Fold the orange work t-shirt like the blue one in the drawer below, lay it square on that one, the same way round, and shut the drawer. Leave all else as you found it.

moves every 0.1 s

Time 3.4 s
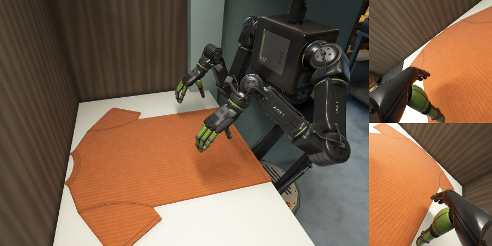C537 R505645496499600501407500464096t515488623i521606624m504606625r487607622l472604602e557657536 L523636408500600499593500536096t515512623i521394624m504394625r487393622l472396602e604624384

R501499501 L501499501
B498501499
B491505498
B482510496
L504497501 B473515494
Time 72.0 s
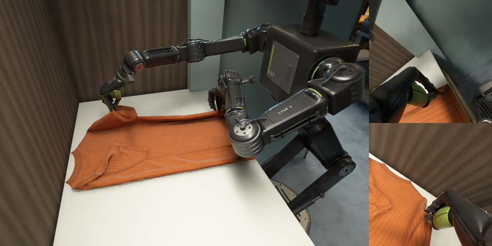C537 R422638465493600499402493481000t516538624i522551626m503546625r487547621l473549609e509598517 L538652484500600500528500404000t515464624i521449626m508449626r487452621l472451609e544615386

R506497476499491501500 L502499491
R506498476500491501500 L503499491
R506499476500492502500 L503500491
R507501476499493502500 L502501492
R506503477499493502500 L502502492
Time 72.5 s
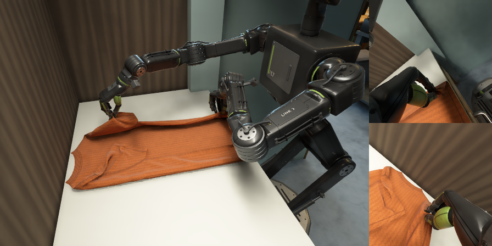C537 R424639452491600497406490467000t516539624i522551626m503546625r487547621l473549609e509599511 L539653479500600500528500404000t515464624i521449626m508449626r487452621l472451609e545615382

R506504477499492501500 L503503491
R506506477499492501500 L503503491
R507508477499493502500 L502504492
R507510477499493502500 L502504493
R507510478500493502500 L503504493
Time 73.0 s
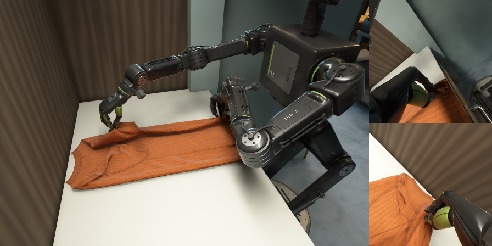C537 R427644439489599494412488454000t516539624i522551626m503546625r487547621l473549609e511601504 L540655475500600500528500404000t515464624i521449626m508449626r487452621l472451609e548616377

R507510479500493502500 L503504493
R507510480499493501500 L503504493
R506510480499493501500 L502505493
R506511481499493501500 L502505494
R507513482499494501500 L502505494
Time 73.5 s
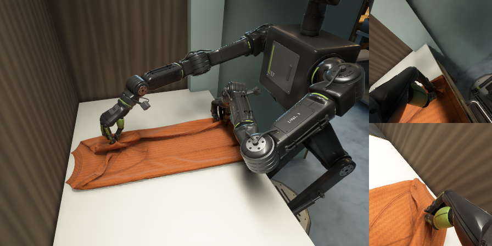C537 R430650428488599491419485443000t516539624i522551626m503546625r487547621l473549609e513603495 L541658471500600500528500404000t515464624i521449626m508449626r487452621l472451609e550617373

R507514483499494501500 L502506494
R507513484499494502500e505498480 L503506495
R506511486499495501500e506495481 L503504496
R505508489500496501500e507494478 L501503497e500499495
R505507492500497501500 L501503498
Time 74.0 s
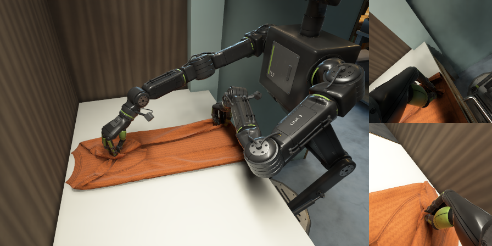C537 R432658419487599489425484435000t516539624i522551626m503546625r487547621l473549609e516602484 L541661469500600500528500404000t515464624i521449626m508449626r487452621l472451609e552618370

R504505494499497501500 L501502498
R504503498
hold
R502499502
hold
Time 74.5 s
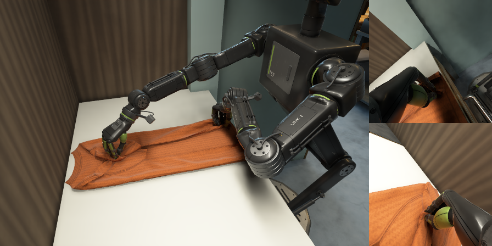C537 R432659418487598488427483434000t516539624i522551626m503546625r487547621l473549609e518601480 L542662468500600500528500404000t515464624i521449626m508449626r487452621l472451609e553618370

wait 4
L501500502
hold
hold
L501499500
hold
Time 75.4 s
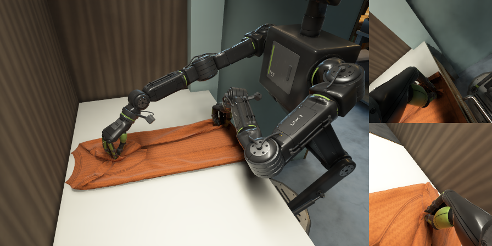C537 R432659418487598488427483434000t516539624i522551626m503546625r487547621l473549609e518601479 L542662468500600500528500404000t515464624i521449626m508449626r487453621l472451609e553618370

L501499499
L502499497
L503500495
L504500494
L503500496
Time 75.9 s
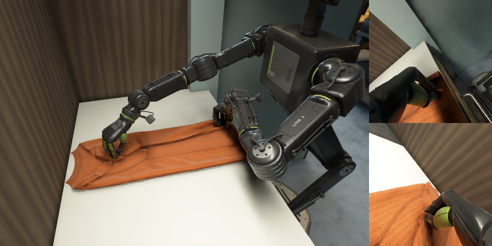C537 R432659418487598488427483434000t516539624i522551626m503546625r487547621l473549609e518601479 L543662466500600500528500404000t515464624i521449626m508449626r487452621l472451609e554618368

hold
L501500500
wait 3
Rt505538479 L501499500t505460479
R504498498500501500500t503532484i497480490m502495496r500503501l498503501 L501499499t504466483i498520490m497510494r500497501l499497501
R505499495499501499500t501508496i499502500m501511501r500512501l497513502 L502499498t501487494i500502498m496495498r500491501l498489502
R506499494498501499500t499482501i499521500m500528502r499529502l498525502e501501501 L502499497t500512500i500482500m498480500r500474502l499478501
